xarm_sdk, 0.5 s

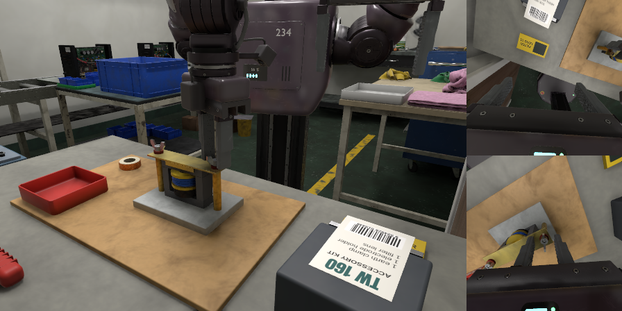R 511 12 116, 0 0 -100, 58 82 0, 34. L 451 211 251, 0 0 -100, 0 -100 0, 110. Base. Camera 916 186 288, -88 -32 -36, -34 94 -1
right.set_servo_cartesian([510.9, 12.0, 116.1, 180.0, 0.3, 144.8])
right.set_gripper_position(261)
left.set_servo_cartesian([450.9, 211.1, 250.8, 180.0, 0.2, 0.0])
left.set_gripper_position(850)
base.move(0.0, 0.0, 0.0)

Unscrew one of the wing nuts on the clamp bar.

right.set_servo_cartesian([544.9, 29.0, 117.8, 180.2, 0.1, 134.2])
left.set_servo_cartesian([451.4, 210.7, 250.6, 180.0, 0.1, 0.0])
base.move(-0.3, -0.1, 0.0)
